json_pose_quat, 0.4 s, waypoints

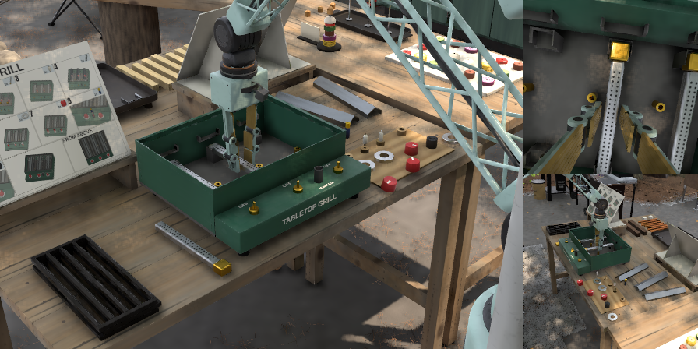R 921 -81 84, 0 0 -100, 0 100 0, 36. Base. Camera -400 969 1043, 66 -55 -51, -65 -76 -2
{"arm": {"position": [0.921, -0.081, 0.084], "rotation": [0.001, 0.000, -1.000, -0.001], "gripper": 0.036}, "base": [0.000, 0.000, 0.000]}

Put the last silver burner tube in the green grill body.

{"arm": {"position": [0.917, -0.074, 0.127]}}
